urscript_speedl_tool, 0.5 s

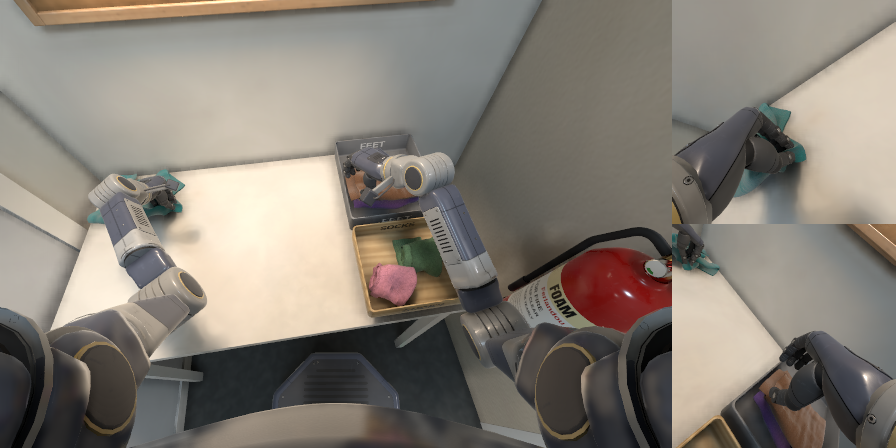R 53 531 455, -16 96 22, -56 -27 78, 44, tips 15 17 124, 21 76 125, 4 76 125, -13 77 122, -28 79 109. L -500 669 491, -2 100 5, 28 6 -96, 3, tips 15 -35 125, 21 -52 126, 4 -55 126, -13 -48 122, -28 -49 109. Base. Head 0 58. Camera 1507, 0 85 53, 100 0 0

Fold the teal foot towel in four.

speedl(in_tool([0.000, 0.000, 0.000, 0.00, 0.00, 0.00]), a=5) # right
rq_move(139) # right
set_thumb([0.000, 0.000, 0.000]) # right
set_index([0.000, 0.000, 0.000]) # right
set_middle([0.000, 0.000, 0.000]) # right
set_ring([0.000, 0.000, 0.000]) # right
set_little([0.000, 0.000, 0.000]) # right
speedl(in_tool([0.109, 0.025, -0.004, 0.00, 0.01, 0.06]), a=5) # left
rq_move(255) # left
set_thumb([0.000, 0.000, 0.000]) # left
set_index([0.000, 0.000, 0.000]) # left
set_middle([0.000, 0.000, 0.000]) # left
set_ring([0.000, 0.000, 0.000]) # left
set_little([0.000, 0.000, 0.000]) # left
set_base([0.000, 0.000, 0.000])
set_head([0.00, 0.00])
